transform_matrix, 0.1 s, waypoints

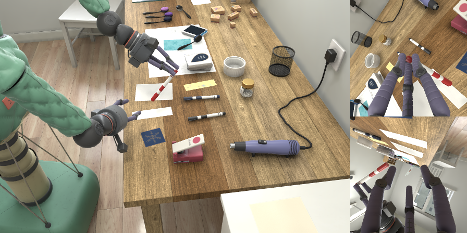R 589 -41 845, 18 87 -46, -62 -27 -74, 52. L 727 62 946, 79 -7 -60, -17 -98 -11, 14. Camera 857 -763 1531, -11 71 -69, 99 12 -3
right matrix: 0.767 -0.617 0.176 0.589 -0.415 -0.266 0.870 -0.041 -0.490 -0.740 -0.460 0.845; gripper: 0.052
left matrix: 0.583 -0.172 0.794 0.727 -0.192 -0.979 -0.071 0.062 0.789 -0.111 -0.604 0.946; gripper: 0.014

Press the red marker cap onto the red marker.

right matrix: 0.769 -0.614 0.177 0.578 -0.412 -0.265 0.872 -0.058 -0.488 -0.743 -0.457 0.842
left matrix: 0.794 0.014 0.608 0.784 -0.154 -0.962 0.224 0.089 0.589 -0.271 -0.762 0.859; gripper: 0.000
